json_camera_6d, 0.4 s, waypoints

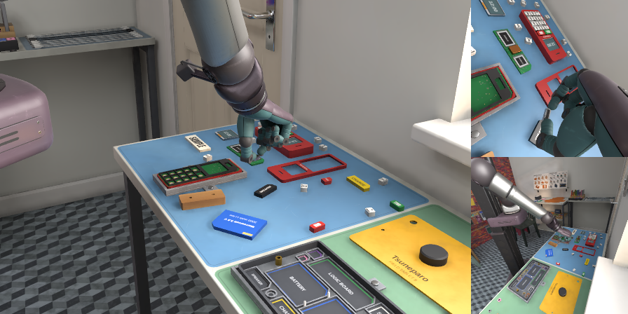R 40 5 938, 0 91 40, 55 -34 76, 7, tips 18 31 107, 18 61 108, 7 45 63, -10 42 56, -22 41 51. Base. Camera 450, 0 -91 -41
{"arm": {"position": [0.040, 0.005, 0.938], "rotation": [-0.832, -0.222, 0.508, 0.554, -0.338, 0.760], "gripper": 0.007, "thumb": [0.018, 0.031, 0.107], "index": [0.018, 0.061, 0.108], "middle": [0.007, 0.045, 0.063], "ring": [-0.010, 0.042, 0.056], "little": [-0.022, 0.041, 0.051]}, "base": [0.000, 0.000, 0.000]}

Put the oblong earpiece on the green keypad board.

{"arm": {"position": [0.000, -0.017, 0.990], "rotation": [-0.976, 0.099, -0.196, -0.220, -0.401, 0.889], "gripper": 0.000, "thumb": [0.018, 0.035, 0.104], "index": [0.019, 0.055, 0.106], "middle": [0.007, 0.045, 0.063], "ring": [-0.010, 0.042, 0.056], "little": [-0.022, 0.041, 0.051]}, "base": [0.000, 0.000, 0.000]}
